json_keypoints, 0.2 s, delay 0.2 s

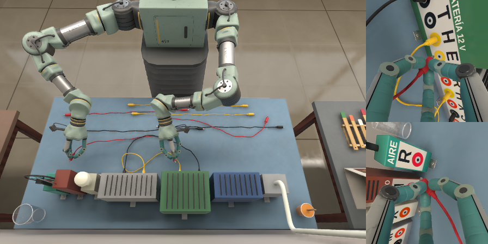R 583 -459 86, 73 -28 -63, -59 22 -78, 7, tips 0 -9 145, 12 4 146, -12 4 146. L 585 -5 86, 76 21 -62, 58 22 78, 8, tips 0 11 145, 13 -4 145, -12 -4 146. Base. Camera 861 31 1007, -44 1 -90, 0 100 1
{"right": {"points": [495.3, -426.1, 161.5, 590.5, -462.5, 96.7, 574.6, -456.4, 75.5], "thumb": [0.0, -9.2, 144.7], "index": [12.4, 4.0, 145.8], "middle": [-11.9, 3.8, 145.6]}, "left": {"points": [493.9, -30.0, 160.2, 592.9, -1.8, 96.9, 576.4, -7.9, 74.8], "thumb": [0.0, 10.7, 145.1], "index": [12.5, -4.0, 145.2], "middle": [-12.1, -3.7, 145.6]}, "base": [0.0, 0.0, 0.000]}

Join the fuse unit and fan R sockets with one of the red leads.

{"right": {"points": [506.9, -497.9, 142.8, 607.7, -500.4, 76.9, 595.4, -500.2, 61.1], "thumb": [0.0, -8.0, 144.2], "index": [-0.5, 0.9, 139.8], "middle": [2.1, 1.8, 139.6]}, "left": {"points": [510.0, -76.2, 139.9, 611.1, -83.7, 74.9, 598.8, -86.0, 59.2], "thumb": [0.0, 7.3, 142.9], "index": [0.7, -1.0, 139.4], "middle": [-0.9, -0.6, 140.1]}, "base": [-0.1, 0.0, 0.000]}
